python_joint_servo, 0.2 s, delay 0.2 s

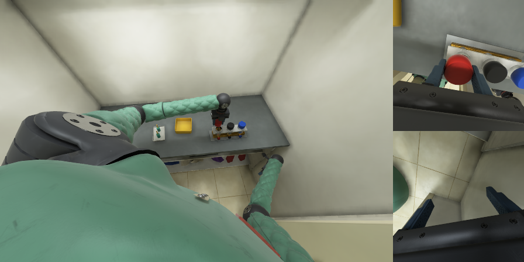R joints 17 -8 15 56 -12 -71 -80, 732 -233 577, 0 0 -100, 95 -30 0, 110. L joints 32 42 -51 107 50 -95 89, 675 233 946, 0 1 -100, 65 -76 0, 51. Torso joints 931. Base. Head 34 55. Camera 122 43 1678, 47 32 -83, 56 -83 0
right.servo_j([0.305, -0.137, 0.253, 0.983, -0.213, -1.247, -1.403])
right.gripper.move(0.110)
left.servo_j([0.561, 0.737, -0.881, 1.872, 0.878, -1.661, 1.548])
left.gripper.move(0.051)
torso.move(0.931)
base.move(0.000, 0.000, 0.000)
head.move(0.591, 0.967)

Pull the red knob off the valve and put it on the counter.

left.servo_j([0.501, 0.802, -0.862, 1.790, 0.878, -1.543, 1.440])
left.gripper.move(0.042)
